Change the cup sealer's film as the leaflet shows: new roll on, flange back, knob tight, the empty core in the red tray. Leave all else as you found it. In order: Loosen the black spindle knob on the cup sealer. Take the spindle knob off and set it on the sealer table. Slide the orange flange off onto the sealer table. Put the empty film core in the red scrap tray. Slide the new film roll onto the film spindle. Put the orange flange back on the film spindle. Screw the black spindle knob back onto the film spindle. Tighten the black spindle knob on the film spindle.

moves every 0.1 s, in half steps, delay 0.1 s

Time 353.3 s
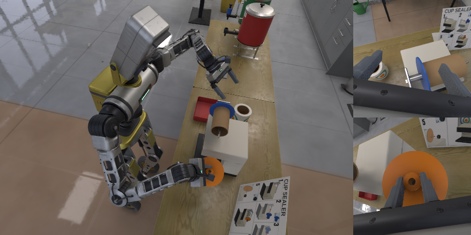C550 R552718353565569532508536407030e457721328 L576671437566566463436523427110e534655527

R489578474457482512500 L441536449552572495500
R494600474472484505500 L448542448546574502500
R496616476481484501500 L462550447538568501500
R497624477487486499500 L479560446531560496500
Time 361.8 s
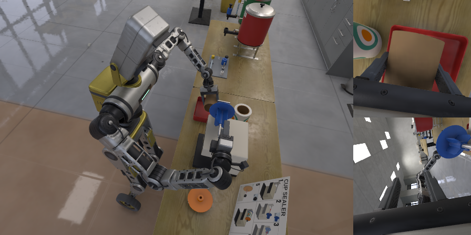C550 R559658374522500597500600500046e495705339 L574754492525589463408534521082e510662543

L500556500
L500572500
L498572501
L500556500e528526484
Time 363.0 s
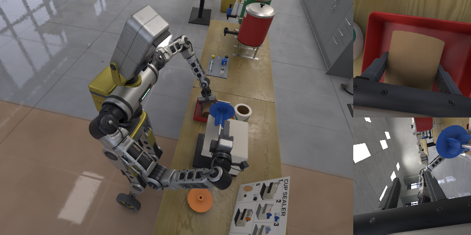C550 R559658374522500597500600500046e495705339 L574773492525589463408534521082e519671538

hold
hold
hold
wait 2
L497494503
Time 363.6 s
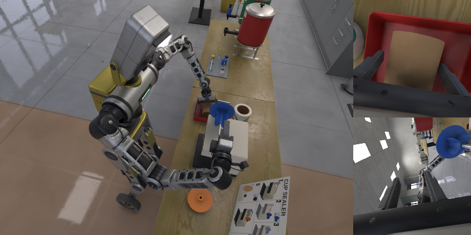C550 R559658374522500597500600500046e495705339 L574773492525589463408534521104e518671538

L494484507
L492466512
L490450517
L488430518497502503500
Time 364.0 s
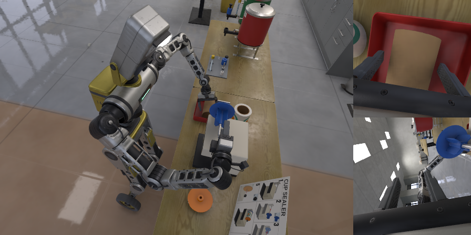C550 R559658374522500597500600500046e495705339 L573768494525589463408534521104e516669540

L488414514495502509500
L493400505487502521500
L498392496480502535500
L503384488475502548500
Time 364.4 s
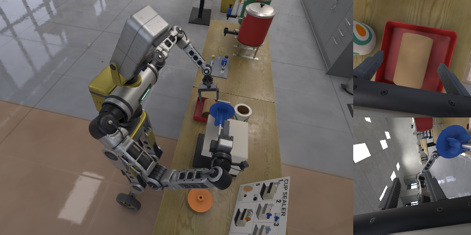C550 R558658374522500597500600500046e495705339 L571749496515589457405526520104e508660544

L506380482470504556500
L509378479473504559500
L511386480480500554500
L516408480496490541500
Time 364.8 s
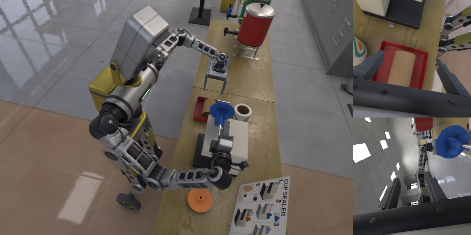C550 R559658374522500597500600500046e495705339 L572724493481579442402491520104e513662542

L521434483512480523500
L528462484529466503500
L533482486542458487500
L538496488546456481500
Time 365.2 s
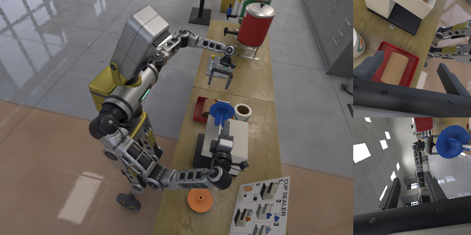C550 R559658374522500597500600500046e495705339 L577712490482584449402479499104e518663539

L546504485542460480500
L559524480537470484500
L572542474533480490500e569514458
L583560469530492498500e586518437
